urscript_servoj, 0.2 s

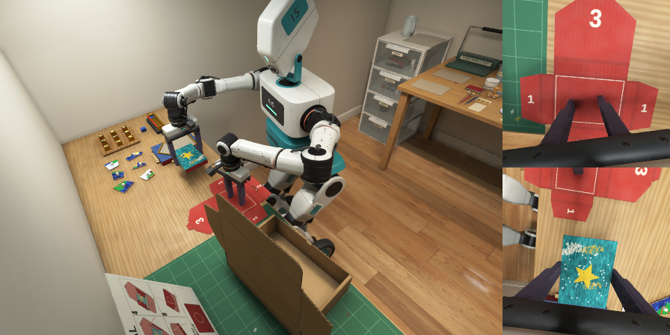R joints 95 2 -72 60 -95 109 -45, 529 -5 946, 0 0 -100, 98 22 0, 100. L joints 114 51 -110 113 -77 83 -95, 415 226 864, 0 0 -100, 44 -90 0, 49. Torso joints 251. Base. Camera 610 958 1683, -26 -70 -66, -92 40 -7
servoj([1.6604, 0.0380, -1.2483, 1.0409, -1.6627, 1.8980, -0.7926]) # right
rq_move(56) # right
servoj([1.9819, 0.8925, -1.9172, 1.9775, -1.3469, 1.4571, -1.6571]) # left
rq_move(157) # left
set_torso([0.251])
set_base([0.000, 0.000, 0.0000])

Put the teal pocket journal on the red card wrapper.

servoj([1.6608, 0.0366, -1.2482, 1.0358, -1.6627, 1.8976, -0.7962]) # right
rq_move(76) # right
servoj([1.9613, 0.7742, -1.9141, 1.9221, -1.3318, 1.4213, -1.6031]) # left
rq_move(156) # left
set_base([0.000, 0.000, -0.0004])
